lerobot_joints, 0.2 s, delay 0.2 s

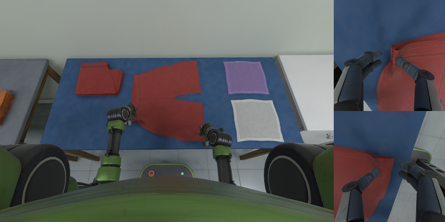R joints 4 -30 109 19 -42 150, 323 -214 824, 0 0 -100, -96 -28 0, 40, tips 0 -29 145, 12 28 147, -12 28 146. L joints 2 -13 97 16 -47 154, 438 211 823, 0 0 -100, 96 -29 0, 31, tips 0 24 145, 12 -24 147, -12 -24 147. Torso joints 752. Base. Head 0 66. Camera 91 0 1735, 41 0 -91, 0 -100 0
{"right_j1.pos": 4.3, "right_j2.pos": -29.8, "right_j3.pos": 108.7, "right_j4.pos": 19.3, "right_j5.pos": -42.4, "right_j6.pos": 149.6, "right_grip.pos": 31, "right_thumb_x.pos": 0.0, "right_thumb_y.pos": -29.0, "right_thumb_z.pos": 145.3, "right_index_x.pos": 11.5, "right_index_y.pos": 27.8, "right_index_z.pos": 146.6, "right_middle_x.pos": -11.5, "right_middle_y.pos": 27.7, "right_middle_z.pos": 146.5, "left_j1.pos": 1.9, "left_j2.pos": -12.8, "left_j3.pos": 96.7, "left_j4.pos": 16.2, "left_j5.pos": -46.6, "left_j6.pos": 154.3, "left_grip.pos": 25, "left_thumb_x.pos": 0.0, "left_thumb_y.pos": 24.2, "left_thumb_z.pos": 145.3, "left_index_x.pos": 11.5, "left_index_y.pos": -23.8, "left_index_z.pos": 146.9, "left_middle_x.pos": -11.5, "left_middle_y.pos": -24.0, "left_middle_z.pos": 146.6, "t1.pos": 752.3, "forward.pos": 0.0, "left.pos": 0.0, "turn_left.pos": 0.0, "pan.pos": 0.1, "tilt.pos": 66.1}

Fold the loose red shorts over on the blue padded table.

{"right_j1.pos": 2.0, "right_j2.pos": -30.0, "right_j3.pos": 108.3, "right_j4.pos": 14.0, "right_j5.pos": -40.2, "right_j6.pos": 158.2, "right_grip.pos": 22, "right_thumb_x.pos": 0.0, "right_thumb_y.pos": -19.4, "right_thumb_z.pos": 143.3, "right_index_x.pos": 11.5, "right_index_y.pos": 19.2, "right_index_z.pos": 145.6, "right_middle_x.pos": -11.5, "right_middle_y.pos": 20.2, "right_middle_z.pos": 145.5, "left_j1.pos": 1.7, "left_j2.pos": -13.3, "left_j3.pos": 97.0, "left_j4.pos": 13.5, "left_j5.pos": -45.6, "left_j6.pos": 158.8, "left_grip.pos": 9, "left_thumb_x.pos": 0.0, "left_thumb_y.pos": 9.5, "left_thumb_z.pos": 140.2, "left_index_x.pos": 11.5, "left_index_y.pos": -11.0, "left_index_z.pos": 142.9, "left_middle_x.pos": -11.5, "left_middle_y.pos": -11.2, "left_middle_z.pos": 142.7, "t1.pos": 752.3, "forward.pos": 0.0, "left.pos": 0.0, "turn_left.pos": 0.0, "pan.pos": -0.1, "tilt.pos": 66.1}
